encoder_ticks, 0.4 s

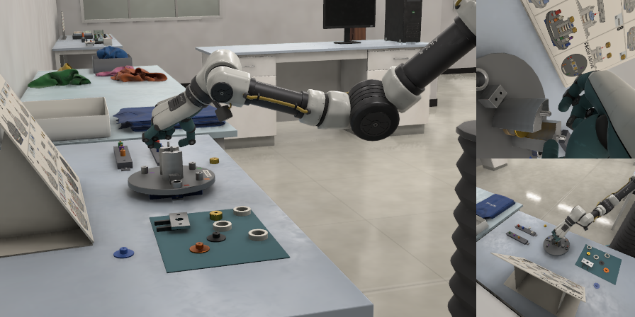R joints 34 31 74 7 -63 -19, 580 -557 93, 1 -53 -85, 100 3 0, 22, tips 16 21 106, 16 73 107, 6 44 74, -10 40 66, -21 39 60. Torso joints 327. Base. Camera 746 770 407, -23 -94 -25, -97 24 -2
2430,2399,2888,2126,1326,1826,22,16,21,106,16,73,107,6,44,74,-10,40,66,-21,39,60,327,0,0,2048

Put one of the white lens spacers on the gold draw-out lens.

2456,2299,2923,1907,1195,1987,22,17,21,107,17,74,107,6,44,74,-10,40,65,-21,39,59,327,0,0,2048
